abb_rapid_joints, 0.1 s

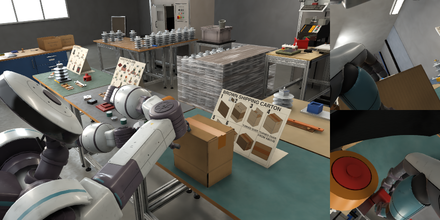R joints 138 -14 -95 79 50 -96 -95, 793 329 251, 100 -1 1, 1 -22 -98, 16, tips 27 42 153, 33 82 155, 9 75 153. L joints 85 56 -54 136 -4 -40 79, 700 44 215, 68 -52 -52, -50 19 -84, 70, tips 21 -13 153, 29 -103 155, 6 -104 154. Torso joints 290. Base. Camera 26 -706 796, 57 72 -41, 77 -64 -5
T_ROB_R: MoveAbsJ [137.9,-13.6,-95.0,78.5,49.9,-95.7,-95.0], vmax, fine, tool0;
T_ROB_R: g_MoveTo 15.8;
T_ROB_R: Set_thumb [27.4,42.0,152.7];
T_ROB_R: Set_index [33.2,81.8,155.2];
T_ROB_R: Set_middle [8.9,74.7,152.7];
T_ROB_L: MoveAbsJ [84.6,55.7,-53.7,136.1,-3.8,-39.8,78.6], vmax, fine, tool0;
T_ROB_L: g_MoveTo 70.3;
T_ROB_L: Set_thumb [21.1,-13.0,153.1];
T_ROB_L: Set_index [29.5,-103.4,154.8];
T_ROB_L: Set_middle [5.9,-103.9,154.4];
Set_torso [289.9];
Set_base [0.0,0.0,0.0];

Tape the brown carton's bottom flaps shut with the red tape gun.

T_ROB_R: MoveAbsJ [139.0,-13.6,-94.7,78.0,50.7,-96.6,-97.1], vmax, fine, tool0;
T_ROB_R: g_MoveTo 0.6;
T_ROB_R: Set_thumb [14.1,62.0,144.7];
T_ROB_R: Set_index [32.7,65.7,150.3];
T_ROB_R: Set_middle [8.8,68.3,150.2];
T_ROB_L: MoveAbsJ [84.8,55.7,-54.0,135.9,-2.8,-40.2,78.6], vmax, fine, tool0;
T_ROB_L: g_MoveTo 55.5;
T_ROB_L: Set_thumb [20.3,-12.9,153.1];
T_ROB_L: Set_middle [5.2,-90.0,152.3];
